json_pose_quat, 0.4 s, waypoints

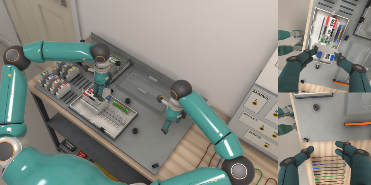R 431 -253 188, 1 0 -100, 96 -28 1, 55, tips 0 -37 146, 12 36 147, -12 36 147. L 486 68 183, 0 1 -100, 100 -4 0, 44, tips 0 29 145, 12 -25 147, -12 -39 147. Base. Camera -137 -274 1126, 57 17 -80, 35 -93 6
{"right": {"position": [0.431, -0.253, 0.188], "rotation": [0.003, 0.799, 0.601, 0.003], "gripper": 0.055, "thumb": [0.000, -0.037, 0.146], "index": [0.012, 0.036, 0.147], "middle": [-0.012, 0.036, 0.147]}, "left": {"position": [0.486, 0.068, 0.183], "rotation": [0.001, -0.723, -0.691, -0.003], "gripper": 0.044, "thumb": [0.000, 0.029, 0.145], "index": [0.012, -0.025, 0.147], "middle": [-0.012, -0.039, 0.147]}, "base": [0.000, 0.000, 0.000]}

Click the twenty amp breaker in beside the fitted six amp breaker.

{"right": {"position": [0.431, -0.252, 0.187], "rotation": [0.001, 0.799, 0.601, 0.003], "gripper": 0.056, "thumb": [0.000, -0.036, 0.145]}, "left": {"position": [0.481, 0.060, 0.136], "rotation": [0.001, -0.722, -0.692, 0.000], "gripper": 0.029, "thumb": [0.000, 0.016, 0.142], "index": [0.012, -0.004, 0.140]}, "base": [-0.001, 0.000, 0.000]}
